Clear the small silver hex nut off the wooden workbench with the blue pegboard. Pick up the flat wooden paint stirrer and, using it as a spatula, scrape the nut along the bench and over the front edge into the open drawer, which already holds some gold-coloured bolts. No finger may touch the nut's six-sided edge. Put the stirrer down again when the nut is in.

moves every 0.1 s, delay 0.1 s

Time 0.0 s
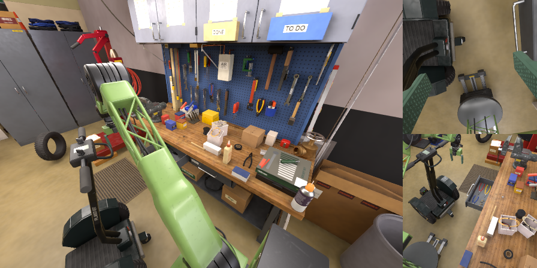C533 R351651456500600500562500578104e419529383

hold
B500500496
B500500486
B500500473
B500500459
B500500447
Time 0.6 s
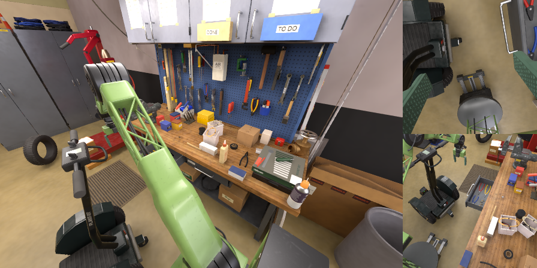C533 R351651456500600500562500578104e417529381

B500500438
B500500431
B500500427
B500500425
B500500425
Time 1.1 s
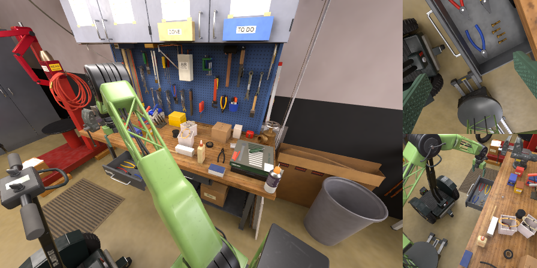C533 R351651456500600500562500578104e419529383

B500500429
B500500436
B500500445
B500500455
B500500467
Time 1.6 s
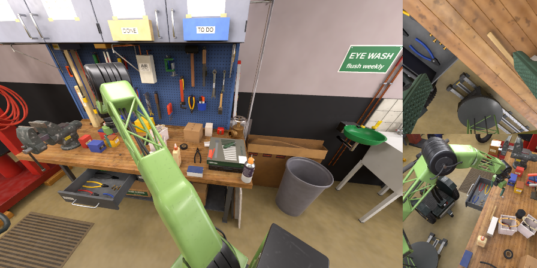C533 R351651456500600500562500578104e419529383

B500500481
hold
hold
hold
hold
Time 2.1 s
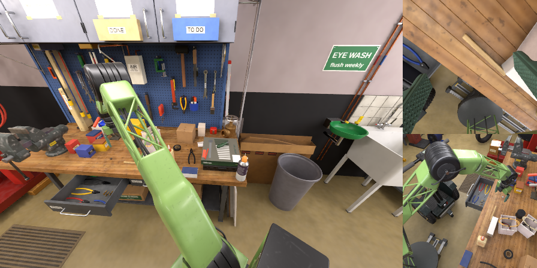C533 R351651456500600500562500578104e419529383

R509501498500497500495
R519502496500494500484
R532504494500490500500
R541508491500486500486
R548510490500484500500
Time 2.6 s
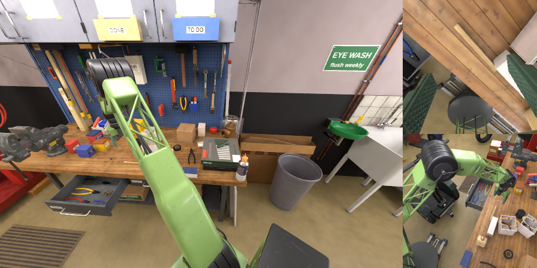C533 R361653454500600500553500585086e423525382

R550513490500484500482
R546521491500483500500
R540530492500483499483
R524539495500484499500
R509543498500486500494
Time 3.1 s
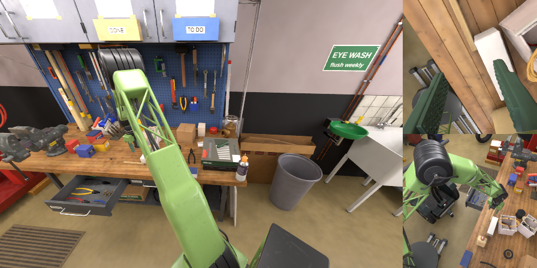C533 R385667449500600500521500598051e433520385

R501537499499490500500
R500524500
R500511500500499500500
R500504500
hold
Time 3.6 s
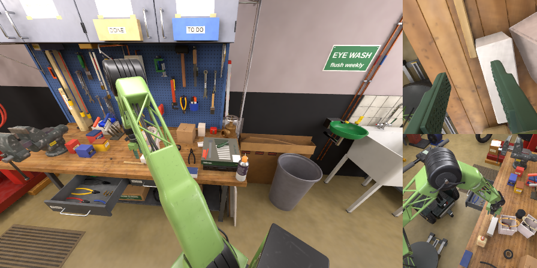C533 R386679449500600500512500599050e430527390

hold
R491502502500500500497
R482505503500500500489
R470511505
R465518507500499500489
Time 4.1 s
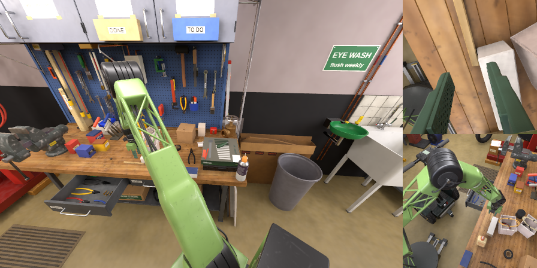C533 R378681450500600500512500599039e426531391

R470531506
R482541503501500500494
R493539502501500500500
R498531500
R500522500
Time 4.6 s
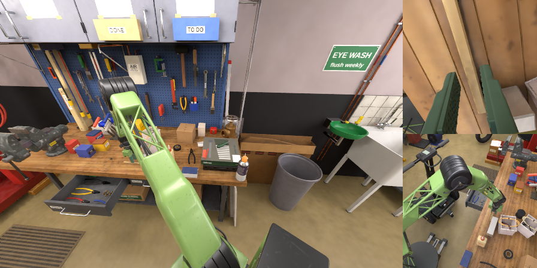C533 R370699452500600500511500599025e416545396

R500516500500500500475
R501509500
R500504500
R500502500
hold
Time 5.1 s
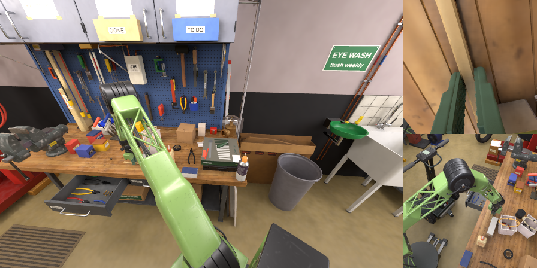C533 R370703452500600500511500599013e415548398

hold
R500495500
R499486500
R495474502500501501500
R488468506
R476476513500502500500
R464486519
